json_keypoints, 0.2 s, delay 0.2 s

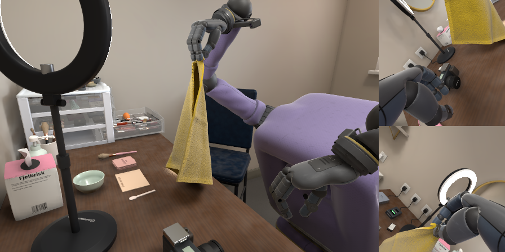R 595 -109 413, 39 8 -92, 90 17 40, 0, tips 16 33 106, 26 44 107, 7 44 107. L 565 189 158, 7 -5 -100, -86 50 -9, 19, tips 17 -23 105, 26 -58 106, 7 -58 106. Camera 894 401 420, -45 -84 -30, -88 47 1
{"right": {"points": [548.5, -118.6, 523.0, 586.0, -110.6, 408.9, 604.1, -107.1, 416.8], "thumb": [15.8, 32.7, 105.7], "index": [26.3, 44.5, 106.9], "middle": [7.2, 44.5, 106.9]}, "left": {"points": [556.6, 195.4, 277.6, 548.6, 198.7, 156.3, 582.3, 179.2, 159.9], "thumb": [16.8, -23.0, 105.5], "index": [26.3, -57.6, 106.5], "middle": [7.2, -57.6, 106.5]}}

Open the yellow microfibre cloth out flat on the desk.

{"right": {"points": [546.7, -69.2, 529.0, 586.6, -61.2, 415.6, 604.5, -57.9, 423.9], "thumb": [20.6, 64.0, 89.0], "index": [26.3, 24.7, 93.8], "middle": [7.2, 32.8, 100.8]}, "left": {"points": [556.6, 195.2, 278.1, 548.6, 198.6, 156.8, 582.2, 179.1, 160.4], "thumb": [16.9, -23.4, 105.8], "index": [26.3, -57.7, 105.8], "middle": [7.2, -57.7, 105.8]}}
